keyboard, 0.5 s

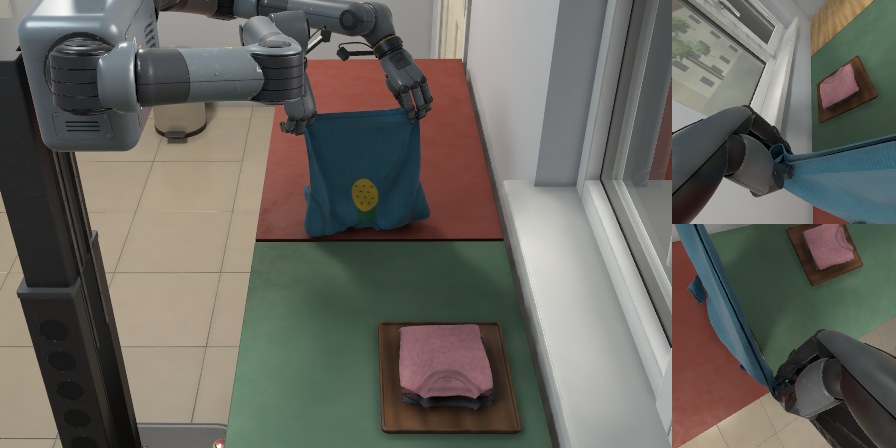R -101 912 1674, -27 79 55, 34 61 -71, 0, tips 16 46 120, 24 58 125, 6 59 124, -13 53 121. L 148 909 1675, 27 96 -6, -41 17 89, 0, tips 17 -43 121, 24 -56 124, 6 -55 123, -13 -51 121. Base. Camera 1224, -1 58 81, 100 1 0

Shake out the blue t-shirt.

R> a4 f58 s61 i5 e8 j2 L> a3 f59 s67 i3 e2 l1
